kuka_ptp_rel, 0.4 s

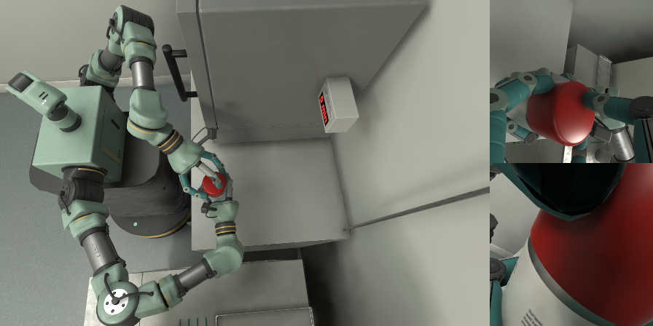R joints 121 59 -128 92 -139 -80 12, 474 -190 157, -7 100 -2, 100 7 -1, 18, tips 0 -30 144, 4 9 138, -8 7 140. L joints 140 -6 -99 84 -95 61 43, 466 -242 241, 57 -49 -66, 51 -41 75, 49, tips 0 21 142, 37 -7 144, -38 -9 145. Torso joints 198. Camera 520 -436 915, 4 35 -94, 100 -8 2

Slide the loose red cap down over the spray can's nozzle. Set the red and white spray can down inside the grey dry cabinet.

R: GRIP(2.2)
L: PTP_REL {A1 1.00, A2 -0.36, A3 1.22, A4 -3.75, A5 2.37, A6 2.49, A7 -4.66}
L: GRIP(33.5)
